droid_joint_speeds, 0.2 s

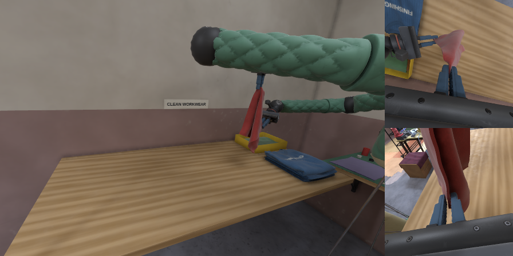R joints 71 33 -87 105 123 -46 -63, 653 127 281, -32 80 -50, 93 37 0, 10. L joints 97 51 -83 119 100 -99 -106, 662 192 505, 0 0 -100, -8 100 0, 4. Torso joints 833. Base. Camera -80 924 531, 87 -40 -28, -40 -91 7

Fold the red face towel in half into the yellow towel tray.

[0.00, 0.00, 0.01, -0.01, 0.01, -0.02, 0.00, 0.94, 0.00, 0.00, 0.00, 0.00, 0.00, 0.00, 0.00, 0.98, 0.000, 0.000, 0.000, 0.00]
